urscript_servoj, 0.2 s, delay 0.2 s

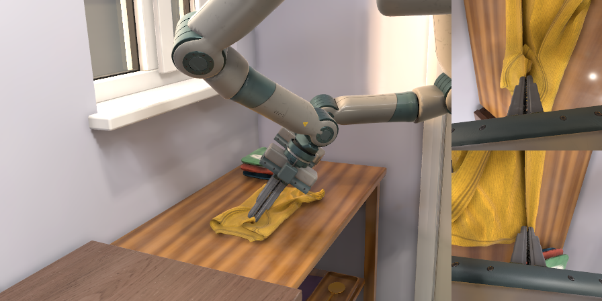R joints -11 19 -25 108 -7 -60 -56, 471 -211 803, 57 0 -82, 82 0 57, 3. L joints 59 -3 -138 98 -152 89 -116, 415 19 807, 54 20 -82, -77 -27 -58, 3. Torso joints 943. Base. Camera -99 1024 1285, 48 -83 -27, -87 -49 -5
servoj([-0.1859, 0.3329, -0.4416, 1.8829, -0.1193, -1.0444, -0.9711]) # right
rq_move(250) # right
servoj([1.0350, -0.0561, -2.4033, 1.7130, -2.6515, 1.5529, -2.0293]) # left
rq_move(249) # left
set_torso([0.943])
set_base([0.000, 0.000, 0.0000])

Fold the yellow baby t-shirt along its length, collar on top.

servoj([-0.1861, 0.3329, -0.4414, 1.8836, -0.1224, -1.0412, -0.9707]) # right
rq_move(255) # right
servoj([1.0392, -0.0544, -2.4036, 1.7168, -2.6513, 1.5531, -2.0306]) # left
rq_move(255) # left
set_base([0.000, 0.000, -0.0001])
